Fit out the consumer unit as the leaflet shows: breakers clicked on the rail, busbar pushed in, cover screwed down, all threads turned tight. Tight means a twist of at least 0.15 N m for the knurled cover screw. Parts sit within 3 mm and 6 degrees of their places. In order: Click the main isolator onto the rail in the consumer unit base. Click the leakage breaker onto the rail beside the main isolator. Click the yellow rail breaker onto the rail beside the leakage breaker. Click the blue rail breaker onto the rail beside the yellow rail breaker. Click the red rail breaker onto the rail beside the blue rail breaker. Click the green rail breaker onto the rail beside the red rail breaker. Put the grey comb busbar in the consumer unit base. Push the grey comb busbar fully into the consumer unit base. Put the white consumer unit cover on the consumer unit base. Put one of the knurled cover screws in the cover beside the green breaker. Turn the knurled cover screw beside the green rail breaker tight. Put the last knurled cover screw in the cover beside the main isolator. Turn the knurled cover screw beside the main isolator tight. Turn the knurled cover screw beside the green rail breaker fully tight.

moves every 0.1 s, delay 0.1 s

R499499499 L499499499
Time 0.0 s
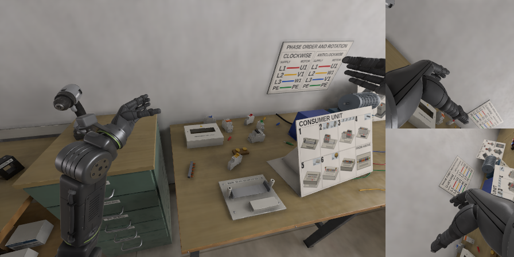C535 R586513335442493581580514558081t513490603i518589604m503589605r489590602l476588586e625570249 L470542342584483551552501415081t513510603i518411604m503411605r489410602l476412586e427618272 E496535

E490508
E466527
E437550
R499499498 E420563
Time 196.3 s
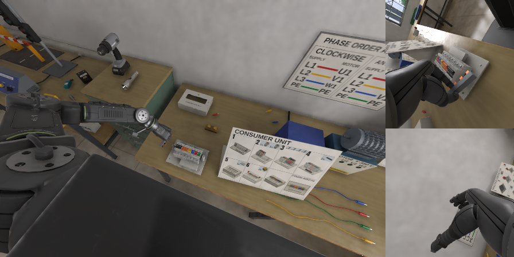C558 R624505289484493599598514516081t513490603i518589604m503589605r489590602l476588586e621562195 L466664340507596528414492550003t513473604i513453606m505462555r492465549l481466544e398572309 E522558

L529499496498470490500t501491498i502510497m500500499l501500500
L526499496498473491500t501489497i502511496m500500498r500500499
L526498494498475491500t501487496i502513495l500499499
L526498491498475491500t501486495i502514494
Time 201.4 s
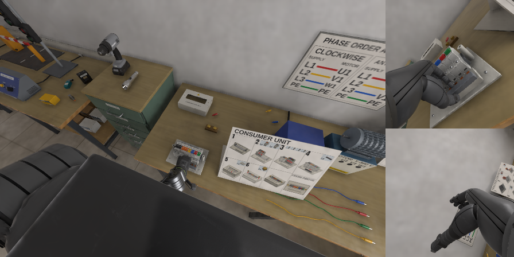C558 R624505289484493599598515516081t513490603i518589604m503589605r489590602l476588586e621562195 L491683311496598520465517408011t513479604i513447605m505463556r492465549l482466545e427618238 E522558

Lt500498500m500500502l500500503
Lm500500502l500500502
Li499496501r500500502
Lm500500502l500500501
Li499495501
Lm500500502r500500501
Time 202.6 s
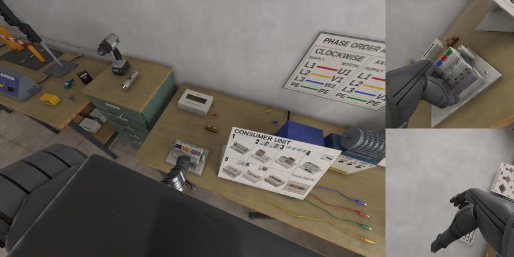C558 R624505289484493599598515516081t513490603i518589604m503589605r489590602l476588586e621562195 L491681310496598520465517408011t513477604i513444606m506463562r492466556l482467550e427618238 E522558

L496494483497504493500i500507499
L496501479496504492500i500505499
L496508482497504493500t500494498i501508497m500500499r500500499l500500499
L497514488498502495500t500499500i500501500m499500500r499500500l500499500
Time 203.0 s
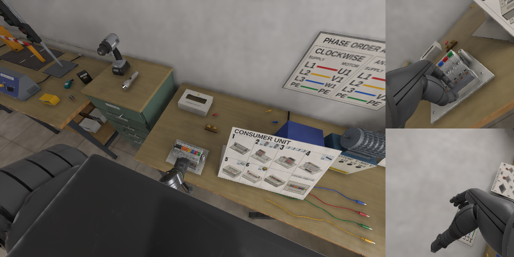C558 R624505289484493599598515516081t513490603i518589604m503589605r489590602l476588586e621562195 L490679305503598517463517409003t513472604i513451605m506463562r492466556l482467550e422616236 E522558

L498515494t500495499i500504499m500500499r500500499l500500499
Lt501492498i501507498m500500497r500500498l500500498
Lt500501501i500497501m500500501r500500501l500500501
Lr500500501l500500501
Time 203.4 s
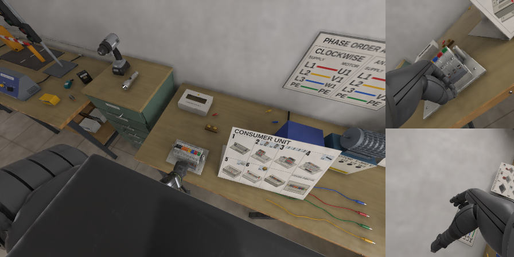C558 R624505289484493599598515516081t513490603i518589604m503589605r489590602l476588586e621562195 L490683303507599516462517409000t513466603i514457604m505463560r492466554l482467549e421615235 E522558

Lm500500502
hold
hold
L501500504
L502500508
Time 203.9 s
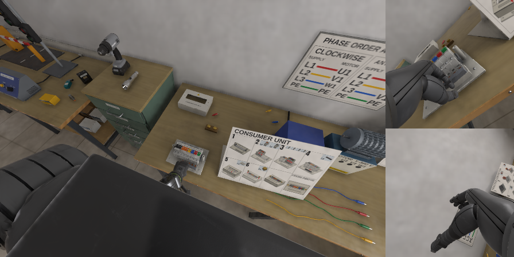C558 R624505289484493599598515516081t513490603i518589604m503589605r489590602l476588586e621562195 L490683303507599516462517409001t513470605i514451605m505463562r492466556l482467550e422615235 E522558

L503500511
L504500512
L504500512
L504500511
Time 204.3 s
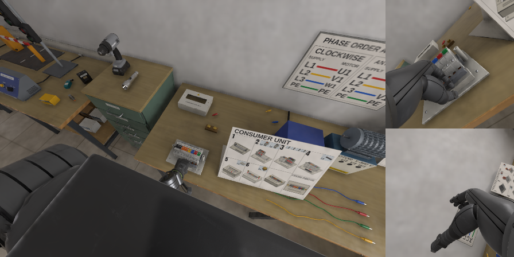C558 R624505289484493599598515516081t513490603i518589604m503589605r489590602l476588586e621562195 L492684306507599516462517409001t513470605i514451605m505463562r492466556l482467550e422616237 E522558

L503499509
L502499507e500503510
L501500506
L501500505
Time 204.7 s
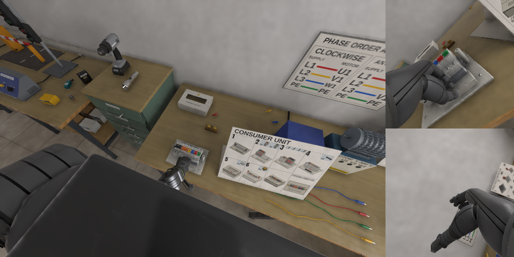C558 R624505289484493599598515516081t513490603i518589604m503589605r489590602l476588586e621562195 L493683309506599516462517409000t513470605i514452605m505463562r492466556l482467550e423618240 E522558

hold
Li499495501
L500500502
Li498493502
Li498491502
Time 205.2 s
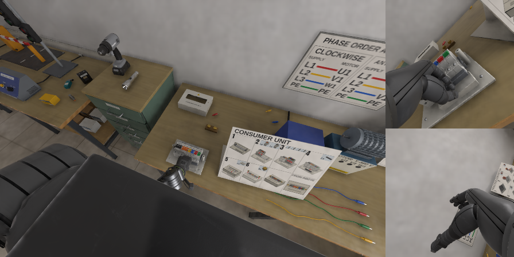C558 R624505289484493599598515516081t513490603i518589604m503589605r489590602l476588586e621562195 L493683310507599516462517409000t513471605i514455604m505463562r492466556l482467550e423618242 E522558

Li498490503
Li498489503
Li498488503
L500500503
L500500504i498487502
L501500505
Li497485502
hold
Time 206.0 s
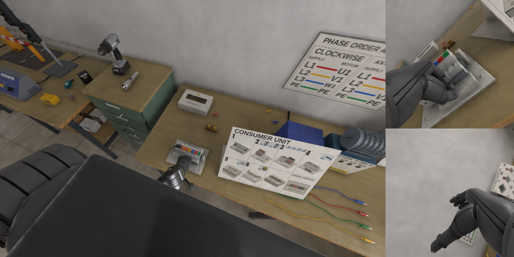C558 R624505289484493599598514516081t513490603i518589604m503589605r489590602l476588586e621562196 L493683311507599516462517409000t513471605i514456604m505463562r492466556l482467550e423618242 E522558

Li497482503
Li497481503
Li496480503
Li496479503
L500501504
L498501499i496478504
L496499494i496477504
L495492492i496477503
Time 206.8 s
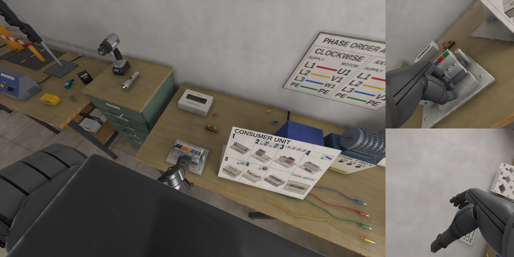C558 R624505289484492598598514516081t513490603i518589604m503589605r489590602l476588586e621562196 L493683310507599516462517409000t513471605i514454604m505463562r492466556l482467550e424618242 E522558

L495481492
L495464495i498486500
L494452499t500501500i498490499
L490451514501500499500t500507500i501503498
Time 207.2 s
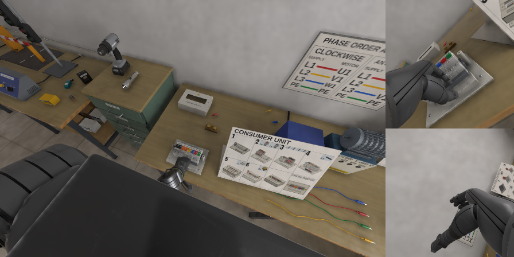C558 R624505289484493599598515516081t513490603i518589604m503589605r489590602l476588586e621562195 L492679307507599516462517409009t513471605i511434608m505463562r492466556l482467550e420616239 E522558

L485457531t500512500i502504498
L481466548501501498500t500517500i502498499e476496543
L479474558501501498500t500518500i501490500e477496552
L478479563501501498500t500519500i500486500e479493555
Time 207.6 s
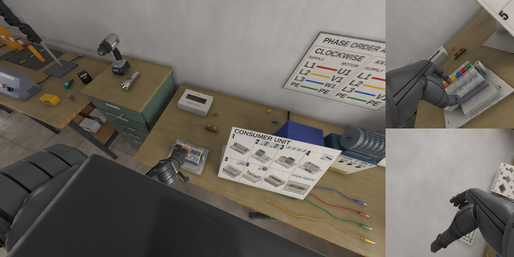C558 R624505289484493599598515517081t513490603i518589604m503589605r489590602l476588586e621562195 L488664317508598516462518409023t513484605i513434606m505463562r492466556l482467550e412614250 E522558

L478481565502501498500t500517500i500485500e482491553
L478481565502500498500e484488552
L477481565502500498500e486486550
L477480564502500498500e487484549
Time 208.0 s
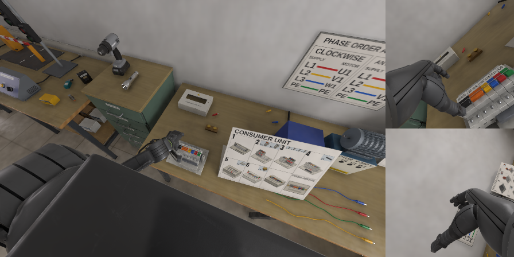C558 R624505289484493599598515516081t513490603i518589604m503589605r489590602l476588586e621562195 L481658337510598518462520410050t513503605i513417606m505463562r492466556l482467550e407611266 E522558

L477480564
L478481564502500498500
L478482561501500498500
L481484553501500498500
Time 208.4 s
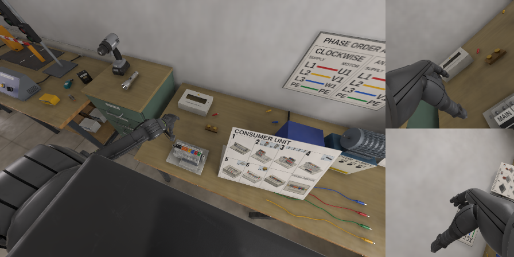C558 R624505289484493599598515516081t513490603i518589604m503589605r489590602l476588586e621562195 L476653355511598519462522410051t513504605i513417606m505463562r492466556l482467550e405607277 E522558

L484486542501500498500
L490490527
hold
L497498504501500500500
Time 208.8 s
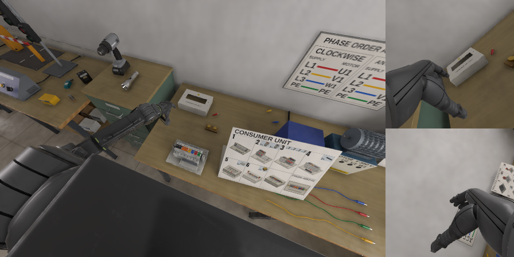C558 R624505289484493599598515516081t513490603i518589604m503589605r489590602l476588586e621562195 L471649370513597519462523410051t513504605i513417606m505463562r492466556l482467550e404602287 E522558

hold
hold
hold
hold
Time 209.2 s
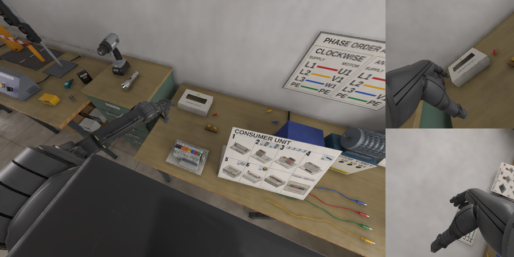C558 R624505289484493599598515516081t513490603i518589604m503589605r489590602l476588586e621562195 L470649371513597520462524411051t513504605i513417606m505463562r492466556l482467550e404601288 E522558

hold
hold
L500500499
hold
hold
L500499499
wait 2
Rm500499500
Ri498500500m500487500r500493501l500499501
Ri497500500m500460488r500468497l501483506
Ri496500500m501454471r501447475l505456499
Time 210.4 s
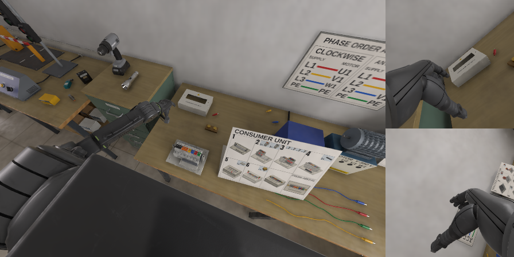C558 R624505289484493599598515516081t513490603i517589604m503586605r489589602l476588586e621562195 L471648371513597520462524411051t513504605i513417606m505463562r492466556l482467550e404602288 E522558

Ri497500500m502465460r502455458l506447476
Rm502485469r501477462l504465460
Ri499500500r501495479
Rr500499494l500500485
